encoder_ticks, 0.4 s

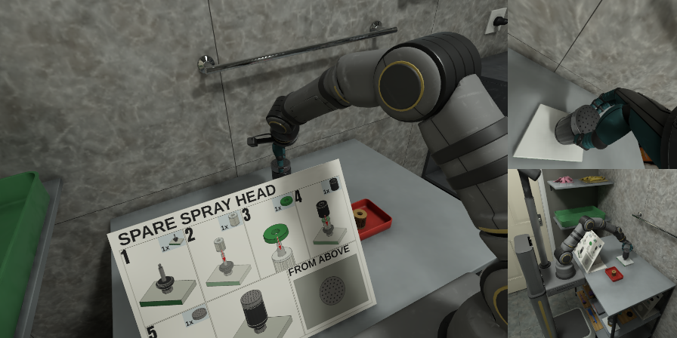R joints -7 38 1 83 -37 32 60, 625 37 128, -2 1 -100, 91 -42 -2, 47, tips 13 11 105, 19 70 105, 3 70 105. Torso joints 588. Base. Camera 4 336 575, 79 -28 -55, -40 -91 -10
1963,2485,2058,2997,1625,2414,2735,47,13,11,105,19,70,105,3,70,105,588,0,0,2048

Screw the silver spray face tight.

1836,2650,1951,2717,1675,2801,3117,31,14,33,101,17,54,103,4,60,104,588,0,0,2048
